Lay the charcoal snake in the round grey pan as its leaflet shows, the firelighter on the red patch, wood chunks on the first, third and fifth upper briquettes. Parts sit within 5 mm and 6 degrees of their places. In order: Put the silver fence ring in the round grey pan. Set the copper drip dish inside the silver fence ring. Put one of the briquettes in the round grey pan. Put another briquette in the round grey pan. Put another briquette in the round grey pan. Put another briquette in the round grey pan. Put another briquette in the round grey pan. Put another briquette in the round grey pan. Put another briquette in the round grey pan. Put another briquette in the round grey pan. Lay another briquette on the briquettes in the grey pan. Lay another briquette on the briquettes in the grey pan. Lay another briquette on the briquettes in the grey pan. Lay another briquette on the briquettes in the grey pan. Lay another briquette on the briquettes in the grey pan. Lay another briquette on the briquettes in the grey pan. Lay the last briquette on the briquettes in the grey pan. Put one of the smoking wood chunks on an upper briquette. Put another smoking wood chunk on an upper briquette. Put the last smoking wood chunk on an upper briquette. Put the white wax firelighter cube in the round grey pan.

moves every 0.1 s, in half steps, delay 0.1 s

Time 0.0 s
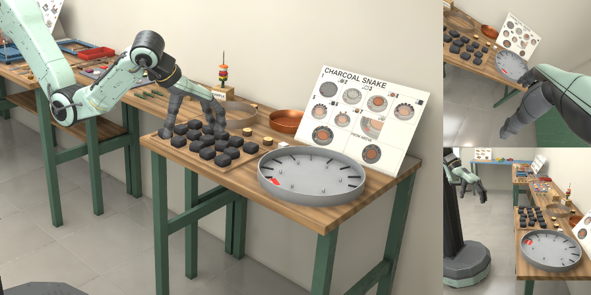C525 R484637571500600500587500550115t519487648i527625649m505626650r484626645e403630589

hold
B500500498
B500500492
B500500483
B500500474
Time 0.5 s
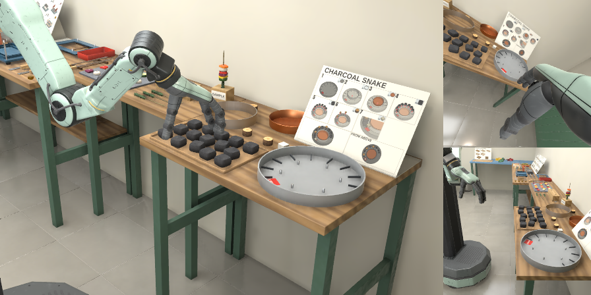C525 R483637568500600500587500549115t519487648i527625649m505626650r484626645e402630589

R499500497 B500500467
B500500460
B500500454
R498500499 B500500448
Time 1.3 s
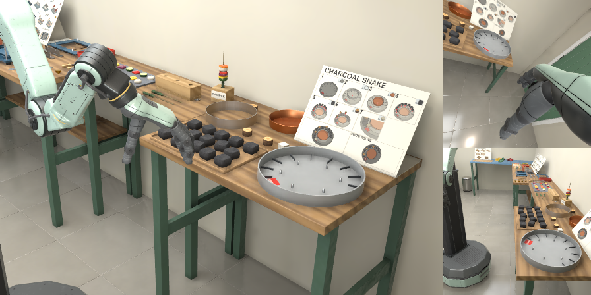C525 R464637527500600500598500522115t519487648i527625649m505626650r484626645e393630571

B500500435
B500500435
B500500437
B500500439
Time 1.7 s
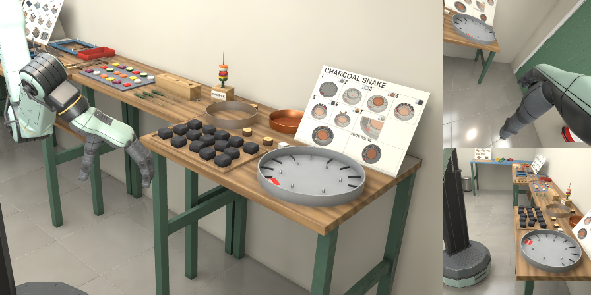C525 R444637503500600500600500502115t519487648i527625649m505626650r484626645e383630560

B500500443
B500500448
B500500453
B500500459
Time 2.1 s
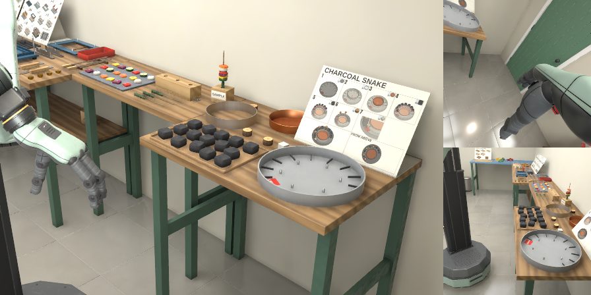C525 R423637485500600500599500485115t519487648i527625649m505626650r484626645e373630552

B500500466
B500500474
B500500482
R503500501 B500500491
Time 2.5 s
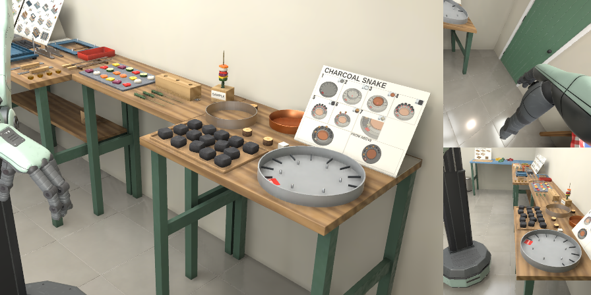C525 R410637477500600500597500475115t519487648i527625649m505626650r484626645e366630548

B501500497
R503500501 B506500500
B514500501
B522500501
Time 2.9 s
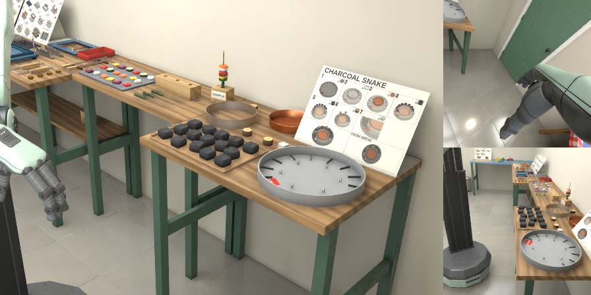C525 R410637476500600500597500474115t519487648i527625649m505626650r484626645e366630547

B529500500
B535500500
B541500500
B547500500
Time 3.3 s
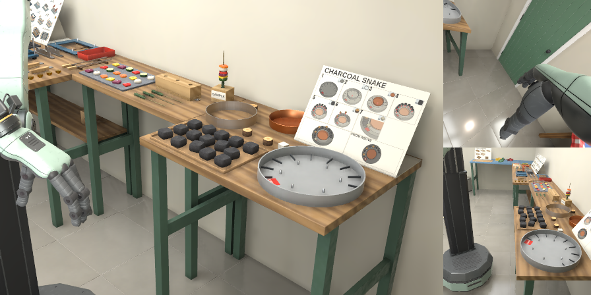C525 R424637473500600500597500474115t519487648i527625649m505626650r484626645e377630544

B552500500
B555500500
B558500499
B561500499
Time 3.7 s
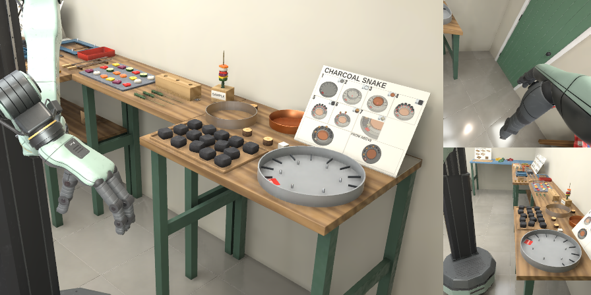C525 R450637466500600500597500474115t519487648i527625649m505626650r484626645e406630537

B562500500
B562500500
B561500500
B559500500
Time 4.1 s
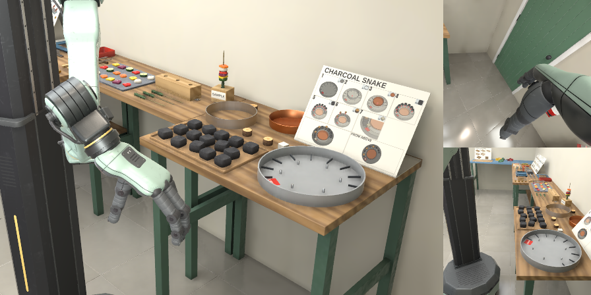C525 R473637459500600500597500474115t519487648i527625649m505626650r484626645e426630531

B557500499
B553500499
B548500500
B544500500
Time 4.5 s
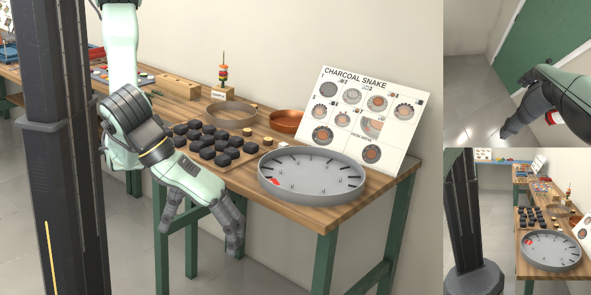C525 R500637452500600500597500474115t519487648i527625649m505626650r484626645e455630523

B538500500
B531500500
B524500500
B517500500
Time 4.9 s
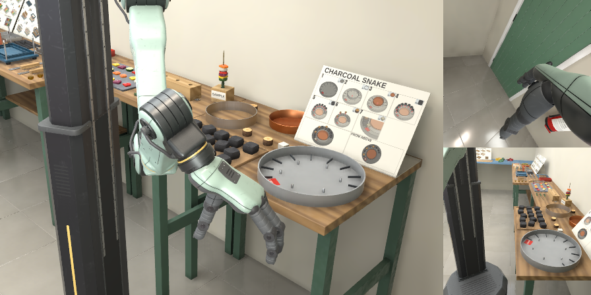C525 R514637448500600500597500474115t519487648i527625649m505626650r484626645e469630519

B509500500
B502500501
B500500506
B500500513
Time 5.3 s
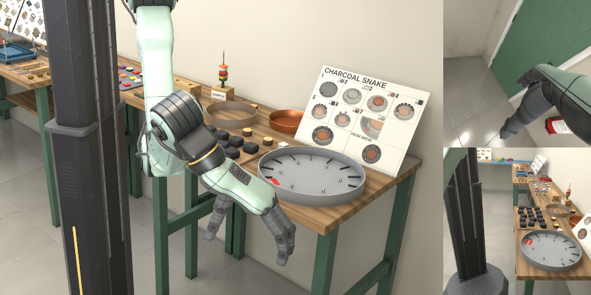C525 R516637448500600500597500475115t519487648i527625649m505626650r484626645e471630519

B500500521
R504500501 B499500528
B500500534
R501498502 B500500539
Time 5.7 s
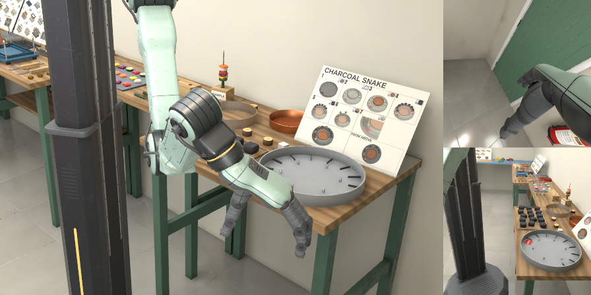C525 R527637455500600500598500482115t519487648i527625649m505626650r484626645e477630522

B500500545
R502500502 B500500551
B500500555
B500500559
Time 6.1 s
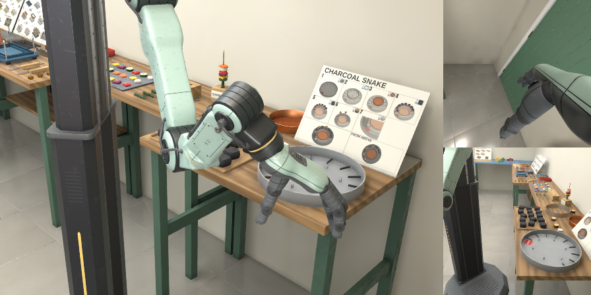C525 R546637470500600500600500498115t519487648i527625649m505626650r484626645e486630528

B500500562
B500500564
R500500502 B500500566
B500500567
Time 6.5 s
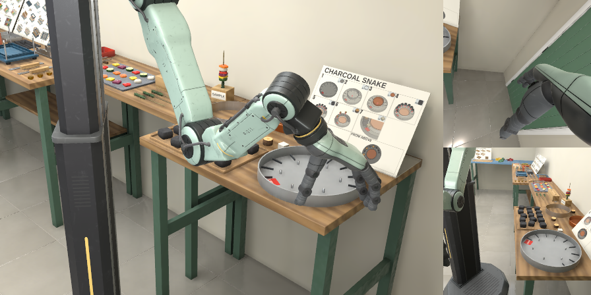C525 R567637493500600500598500517115t519487648i527625649m505626650r484626645e497630539

B500500566
B500500566
B500500564
B500500562
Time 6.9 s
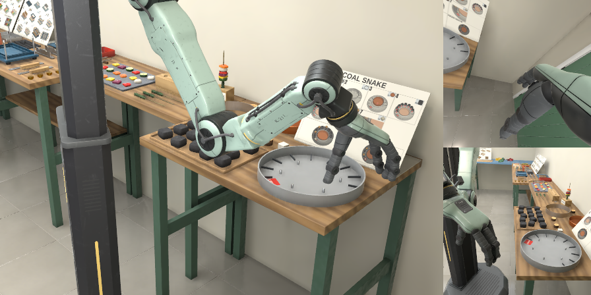C525 R582637518500600500594500535115t519487648i527625649m505626650r484626645e503630548

B500500559
B500500555
B500500550
B500500545
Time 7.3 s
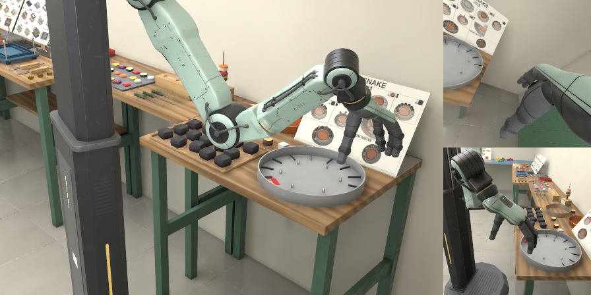C525 R591637544500600500586500551115t519487648i527625649m505626650r484626645e509630560

B500500539
R499500497 B500500533
B500500527
B500500520
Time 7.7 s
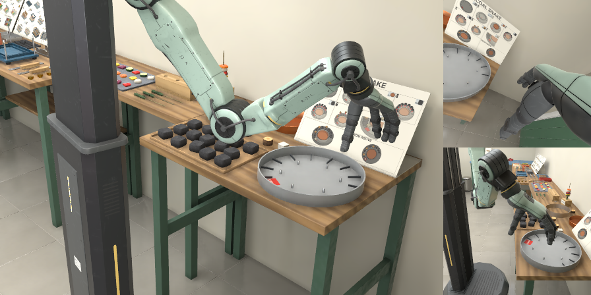C525 R595637562500600500580500560115t519487648i527625649m505626650r484626645e512630569

B500500513
R500498497
hold
R498500499
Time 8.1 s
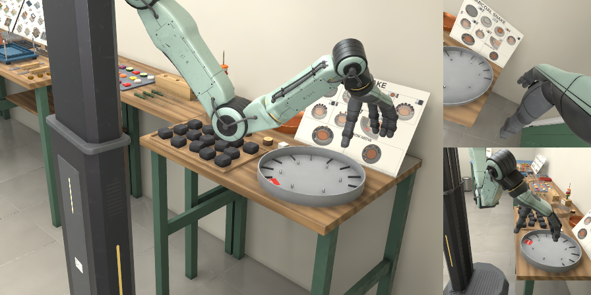C525 R596637566500600500578500563115t519487648i527625649m505626650r484626645e512630572

hold
hold
hold
R495500516500498500500t500502501i500497501m500497500r500497500
R491500536t500506501i500494501m500494500r500494500
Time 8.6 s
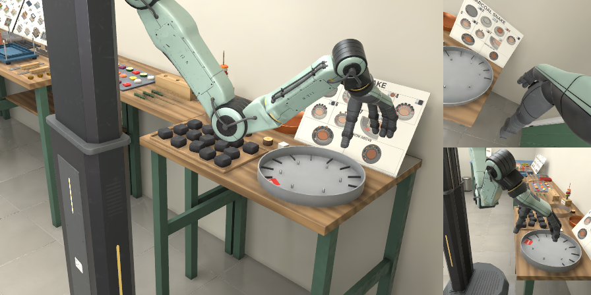C525 R596637566500600500578500563115t519487648i527625649m505626650r484626645e512630572

R486500557501496498500t500509501i500491501m500491500r500491500
R483498574501492498500t500510501i500490500m500490500r500490500
R477500590501490498500t500510500i500490499m500489500r500489500
R473500599504488498500t500511500i500490500m500489500r500489500
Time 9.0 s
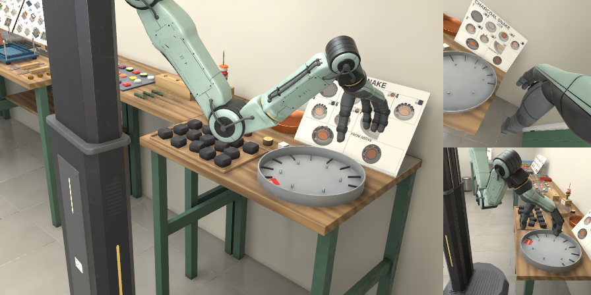C525 R593637578501600500575499566100t520496649i527615650m505616650r484617645e510633577

R471500602504486498500t500510500i500490500m500489500r500489500
R469500601504486498500t500510500i500490500m500489500r500490500
R467500600504486498500t500510500i500489500m500489500r500489500
R466500601504484498500t500509500i500489500m500489500r500489500
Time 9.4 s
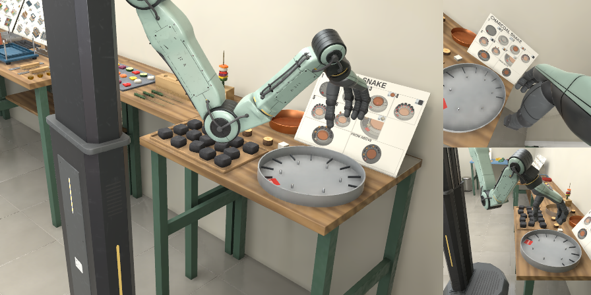C525 R586637603503600503567496574071t520511649i527600650m505601650r484601645e504639589

R466500599505484496500t500509500i500489500m500489500r500489500
R463500599507484497500t500509500i500489500m500489500r500489500
R461500598506482499500t500509500i500489500m500489500r500489500
R460502597506482499500t500510500i500489500m500489500r500489500
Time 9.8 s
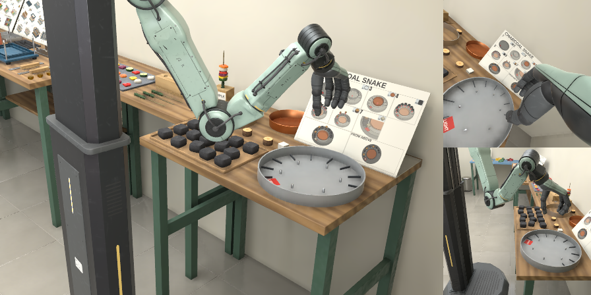C525 R579637623505600505559493580049t520520649i527588650m505588650r484589645e500641596

R458502596507482497500t500510500i500494500m500495500r500495500
R456504594507482497500t500506500i500499500r500496500
R454504595507482497500t500506498i500494499m500497499r500498500
R454506595507482497500t500501500i500498500m500498500
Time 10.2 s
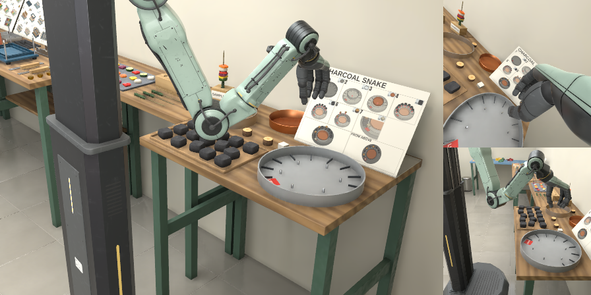C525 R568637647505599510546489588028t520532649i527579650m505580650r484579646e494644604

R452508594506482499500i500499500m500499500
R452510591506482499500t500508499i500497499m500499500
R450512590507482497500t500501500i500501500m500499500
R447512590507482497500t500501500
